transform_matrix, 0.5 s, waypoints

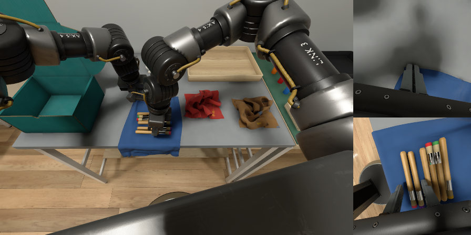R 419 -8 38, 5 18 -98, 97 -25 0, 40. L 624 36 15, 23 -5 -97, -22 -98 0, 2. Base. Head -14 55. Camera 119 -17 514, 56 -14 -82, -24 -97 0
right matrix: 0.248 0.968 0.049 0.419 0.950 -0.252 0.182 -0.008 0.188 0.002 -0.982 0.038; gripper: 0.040
left matrix: 0.948 -0.215 0.233 0.624 -0.209 -0.977 -0.053 0.036 0.239 0.001 -0.971 0.015; gripper: 0.002
base: 0.000 0.000 0.000
head: -0.243 0.961

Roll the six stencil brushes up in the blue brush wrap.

right matrix: 0.248 0.968 0.048 0.419 0.950 -0.252 0.183 -0.008 0.189 0.000 -0.982 0.025
left matrix: 0.949 -0.216 0.231 0.624 -0.209 -0.976 -0.053 0.036 0.237 0.002 -0.971 0.013; gripper: 0.005
